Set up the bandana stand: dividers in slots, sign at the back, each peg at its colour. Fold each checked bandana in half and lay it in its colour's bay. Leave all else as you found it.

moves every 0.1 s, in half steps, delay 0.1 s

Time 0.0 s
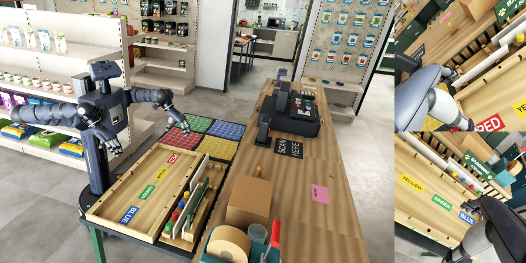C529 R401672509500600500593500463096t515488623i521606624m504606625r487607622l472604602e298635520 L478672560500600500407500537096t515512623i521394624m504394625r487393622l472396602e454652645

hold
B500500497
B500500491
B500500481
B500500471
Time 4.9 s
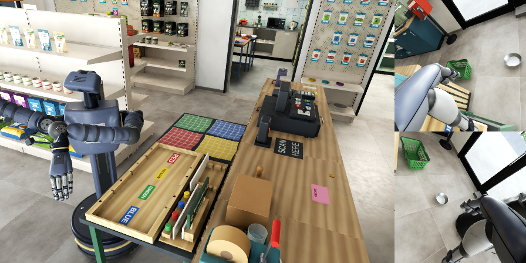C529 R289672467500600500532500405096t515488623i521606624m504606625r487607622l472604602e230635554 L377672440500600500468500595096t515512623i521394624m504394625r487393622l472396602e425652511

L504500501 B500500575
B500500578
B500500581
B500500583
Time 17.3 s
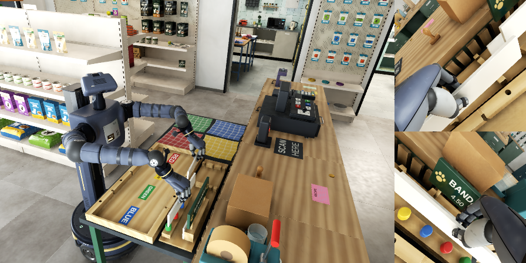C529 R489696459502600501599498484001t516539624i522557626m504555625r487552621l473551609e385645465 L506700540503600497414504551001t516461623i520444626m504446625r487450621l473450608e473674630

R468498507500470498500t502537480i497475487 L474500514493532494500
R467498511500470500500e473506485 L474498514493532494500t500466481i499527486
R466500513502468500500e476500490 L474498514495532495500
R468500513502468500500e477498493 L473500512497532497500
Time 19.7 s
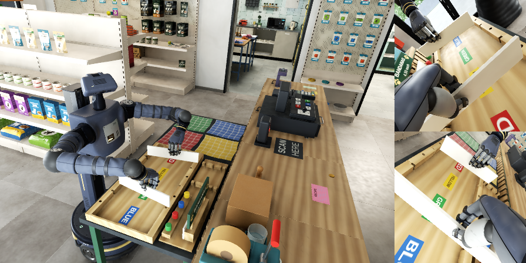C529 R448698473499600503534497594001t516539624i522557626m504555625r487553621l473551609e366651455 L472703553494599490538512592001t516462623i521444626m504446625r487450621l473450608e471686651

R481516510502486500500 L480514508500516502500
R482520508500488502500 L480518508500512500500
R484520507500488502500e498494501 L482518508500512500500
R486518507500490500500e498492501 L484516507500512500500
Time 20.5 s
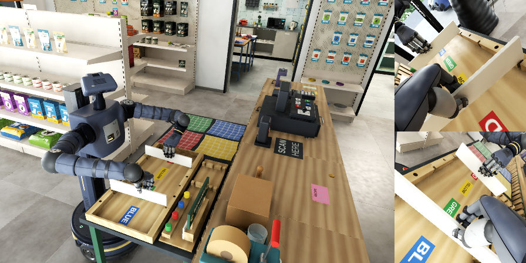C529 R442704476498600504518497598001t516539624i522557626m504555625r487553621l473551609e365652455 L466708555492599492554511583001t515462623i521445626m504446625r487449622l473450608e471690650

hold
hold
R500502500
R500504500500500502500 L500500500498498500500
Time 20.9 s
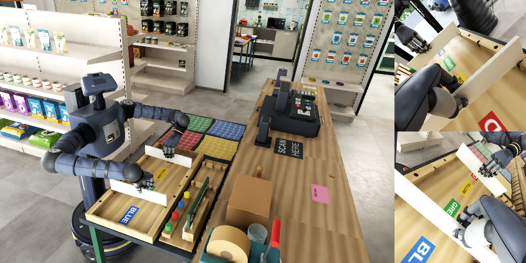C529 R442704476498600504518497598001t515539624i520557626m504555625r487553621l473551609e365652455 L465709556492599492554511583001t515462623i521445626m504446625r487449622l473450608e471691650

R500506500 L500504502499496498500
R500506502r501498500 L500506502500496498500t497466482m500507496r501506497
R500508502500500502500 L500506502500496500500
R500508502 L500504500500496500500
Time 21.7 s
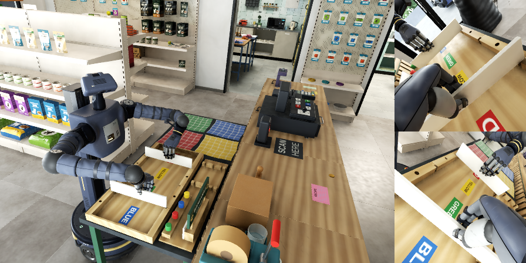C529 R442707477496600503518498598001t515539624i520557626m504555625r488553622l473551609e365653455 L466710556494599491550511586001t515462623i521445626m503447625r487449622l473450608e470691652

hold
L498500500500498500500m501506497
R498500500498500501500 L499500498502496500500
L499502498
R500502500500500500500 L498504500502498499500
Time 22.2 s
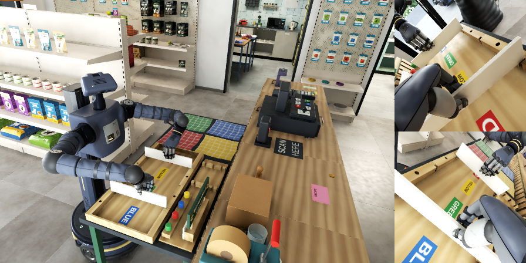C529 R442707477496600503518498598001t515539624i520557626m504555625r488553622l473551609e365652455 L466710556494599491550510586001t515462623i521445626m504446625r487449622l473450608e470691652

R500506500 L500506500
R500508502 L500506500500500500500
R500508502 L500508500
R500506500 L500508500
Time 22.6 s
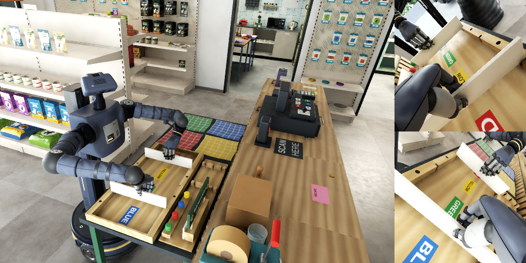C529 R442708477496600503518498598001t515539624i520557626m504555625r488553622l473551609e365653455 L466712556494600493548509587001t515462624i521445626m504446625r487449622l472450608e470691652

hold
hold
Rt503536481r500497499
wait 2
R500502500 L498502501t497467483m501506498r502507497
R500504500 L498504501
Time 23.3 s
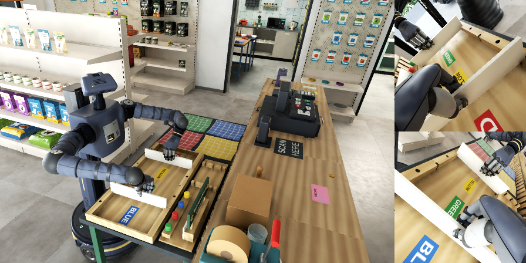C529 R442709477496600503518498598001t515539624i520557626m504555625r488553622l473551609e366653455 L466713556494600493549509587001t515462624i521445626m504446625r487449622l472450608e470692652

R498508501 L500508500
R498510501 L500510500
R500512500e501494502 L500510500
R498512500e501488504 L500510502
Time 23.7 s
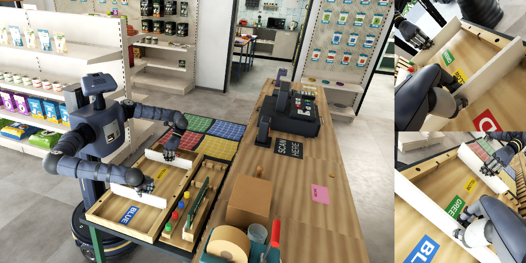C529 R442711477496600503518498598002t514539624i520556626m504555625r488553622l473551609e366654454 L466715556494600493548509587002t515462624i521445626m505446625r488449622l472450608e470693652

R498510501 L500510502
R498510501 L498510501
R500512500 L498510500
R500512500 L500510500
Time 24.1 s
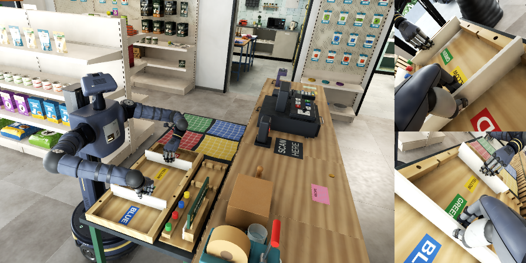C529 R442713477496600503518498598002t514539624i520556626m504555625r488553622l473551609e366652455 L465717556494600493549509587002t515462624i521445626m505446625r488449622l472450608e469694653

R500510502 L500510500
R498512500 L500512500
R499512498500500500500 L502512500500500500500
hold
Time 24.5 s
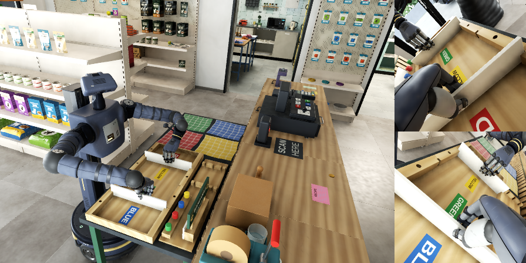C529 R442714477497600503518498598001t514539624i520556626m504554624r488553622l473551609e366653455 L465718556495600492549510587002t515462624i521445626m505446625r488449622l472450608e469695653

hold
R500514500 L500514500m500506497l501501500
R500516500 L500516500
L502518500
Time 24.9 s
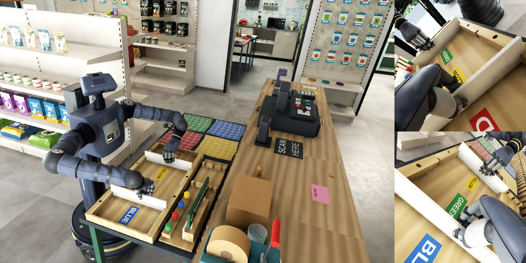C529 R442714477497600503519498598001t514539624i520556626m504554624r488553622l473551609e366653455 L465718556495599491549510587001t515462624i521445626m505446625r488449622l472450609e469695653

R499520498
L502520500
R499522498t504535481i499473485m501490495r500496499 L502522500
Ll501502499
Rt506539478i499479490r501494497 Lt506463480i498524489m500509495r500505497l500501500
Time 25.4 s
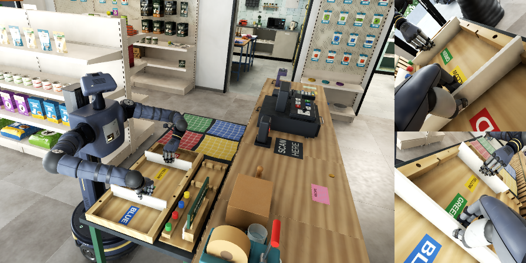C529 R442714477498600502519498598001t515538624i521556625m505554624r487552622l473551609e366653455 L465718556495599491548510587001t514462624i521445626m504447625r488449622l473450609e469695654

hold
hold
R497524497 L500524500
R497526497 L500526500
R497528497 L500528500
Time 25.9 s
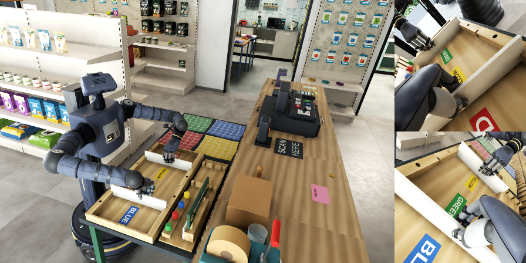C529 R442714477498600503519498598001t516538624i523556625m505554624r488551622l473551609e366653455 L465718556495599491549511587001t516462623i522445626m504447625r487449621l472450609e469695654

R497530497 L500530500
R497532497 L500532500
R497532497 L502532500
L502528500
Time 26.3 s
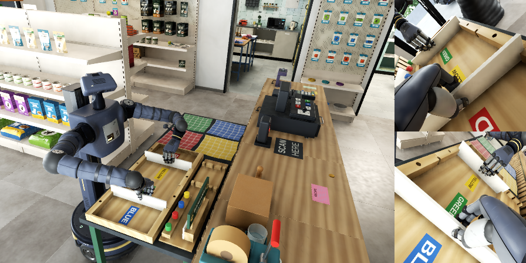C529 R442715477498600502519498598001t517538624i523556625m505554624r488551621l473551609e366654455 L465719556495599491549510587001t517462624i522445626m504447624r487449621l472450609e469696654

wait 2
R499522498 L500522500
R499518498 L500518500
R497514497 L502514500e501494506
R497510497 L502510500e501492504
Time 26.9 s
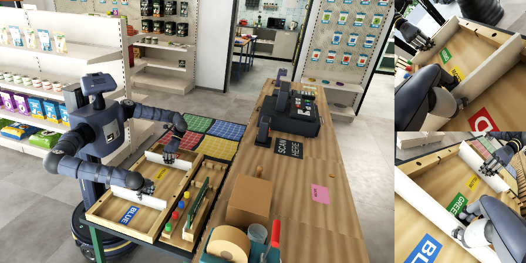C529 R442716477498600502518498598001t517538624i523556625m505554624r488551621l473551609e366654455 L465719556495599491549510587001t517462624i522445626m504447624r487449621l472450609e469696654

R497506497 L500506500e500498500
R499502498 L500502500
R498498500 L500498500
R498494500 L500494500
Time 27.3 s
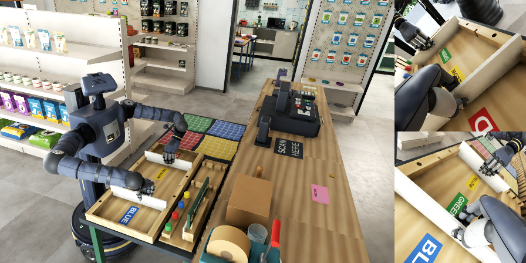C529 R442715477497600503518498598002t517538624i523556625m505554624r488551621l473551609e366653455 L465719556495600492549510587001t517462624i522445627m504447625r487449621l473450609e469694654

R498494500 L500494500
hold
hold
L500500500500498500500
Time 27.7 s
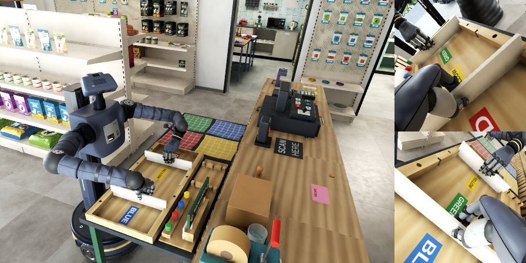C529 R442715477497600503518498598002t517538624i523556625m505554624r488551621l473551609e366653455 L466718556494600492549510587001t517462624i522445627m504447625r487449621l473450609e469694654

hold
hold
R498502500
R498504500 L500504500
R498506500 L500506500
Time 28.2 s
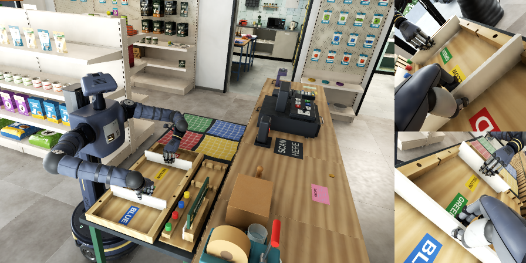C529 R442715477497600503518498598002t517538624i523556625m505554624r488551621l473551609e366653455 L466718556494600492548510587001t517462624i522445627m504447625r487449621l473450609e469694654

R498506500 L500506500
hold
hold
Rt503531485i497484493m499493497r500497498 Lt502472487i497519492m501507497r501503499
Rt501511496i499494498m500498499r500499500 Lt500490497i499506498m500502499r500501500
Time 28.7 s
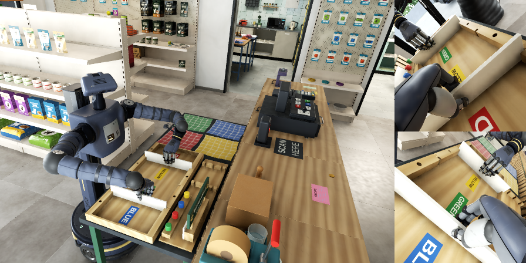C529 R442715477497600503518498598002t517538624i523556625m505554624r488551621l473551609e366653455 L466719556495600492548510587001t517462624i522445627m504447625r487449621l473450609e469694654

Rt500499500i500501500m500501500r500501500l500501500 Lt500501500i501499500m500499500r500499500l500499500
Rt500498500i500502500m501502500r500502500l500502500 Lt500502500i502498500m500498500r500498500l500498500
Rt500497500i500503500m501503500r500503500l500504500 Lt500503500i501497500m500497500r500496500l499497500
R500502500t500497500i500504500m501504500r500504500l500505500 Lt500503500i500496500m500496500r500496500l500495500
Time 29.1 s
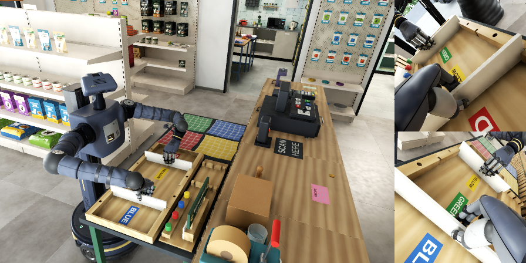C529 R442716477497600503518498598006t517536625i524558626m505555624r488553622l473552609e366653455 L466719556495600492548510587005t517464624i522443627m504445625r487448622l473449609e469694654

Rt499489500i500512500m500513501r500514500l500515501 Lt499512500i500486499m500488500r500487500l499483500
Ri498510500m499511501r500511500l499514501 Lt499510500i499488499m500488500l500485500
Rr500509500l500509500 Lt499507500i499492499r501491500l500490500
Ri498501500m498503500r500506500l500507500 Lt499502500i499499499r501494500l501493500
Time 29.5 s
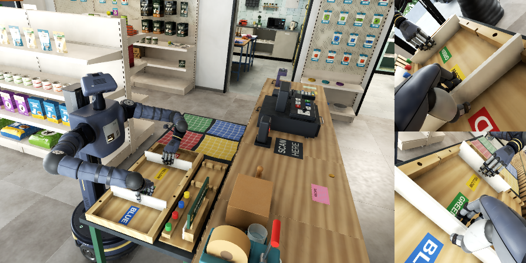C529 R442716477496600503518498598025t516527625i523568626m506566625r488564622l473565610e366653455 L466719556495600492548510587025t516474624i522432626m504435625r487437622l472435609e469695654

Rm499501500
Lr500497500
Rt499500500
hold
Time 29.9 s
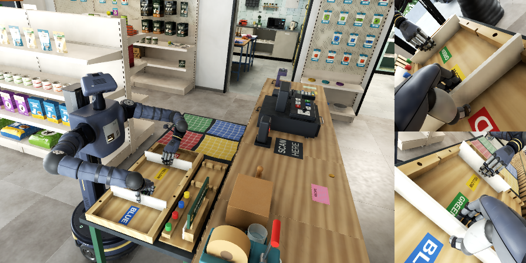C529 R442716477496600503518498598030t516524625i521569626m504569625r488570622l473572610e366653455 L466719556495600492548510587030t515476624i521431625m504431625r488431622l473428609e469695654

hold
hold
hold
R500496500 L500498502
